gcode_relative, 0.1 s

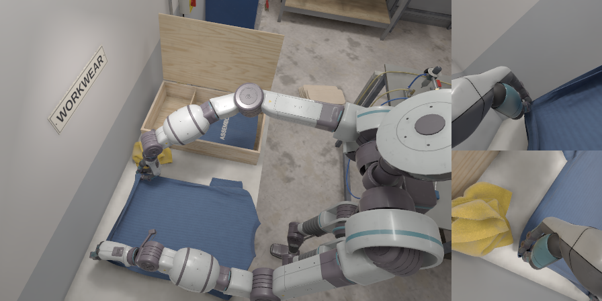R 939 -69 932, 75 17 -64, -66 11 -74, 0, tips 22 55 151, 37 65 154, 6 66 153. L 945 320 931, 54 8 -84, -83 -11 -54, 0, tips 21 -55 151, 29 -70 154, 5 -68 153. Base. Camera 481 499 2146, 5 -54 -84, -98 -19 6

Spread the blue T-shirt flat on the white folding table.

T1 G91 G1 X1.0 Y-0.7 Z1.0
